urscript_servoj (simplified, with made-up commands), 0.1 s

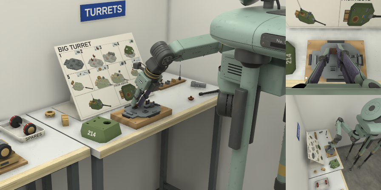R joints 63 108 -75 140 -96 78 77, 634 74 62, 50 6 -87, 11 -99 0, 18. Torso joints 592. Base. Camera -461 989 612, 71 -61 -34, -65 -76 2
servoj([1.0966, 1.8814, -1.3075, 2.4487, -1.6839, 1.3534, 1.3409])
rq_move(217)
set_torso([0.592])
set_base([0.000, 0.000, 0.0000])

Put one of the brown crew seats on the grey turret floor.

servoj([1.0918, 1.8787, -1.3203, 2.4489, -1.6957, 1.3502, 1.3454])
rq_move(229)
